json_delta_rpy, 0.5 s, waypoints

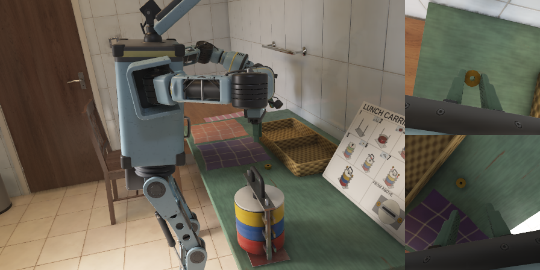R 340 -213 1010, -1 -1 -100, -50 -86 1, 45. L 614 353 947, 36 1 -93, -1 -100 -2, 25. Base. Camera -19 -1318 1482, 12 92 -36, 98 -17 -11

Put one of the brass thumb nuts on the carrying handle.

{"right": {"position": {"x": 32.5, "y": 3.0, "z": -88.7}, "rotation": {"roll": 0.0, "pitch": -0.5, "yaw": 0.1}, "grip": 0.44}, "left": {"position": {"x": -110.9, "y": 0.0, "z": 48.5}, "rotation": {"roll": -0.4, "pitch": 0.6, "yaw": 0.5}, "grip": 0.01}, "base": {"forward": -0.1, "left": 0.1, "turn_left": 0.0}}
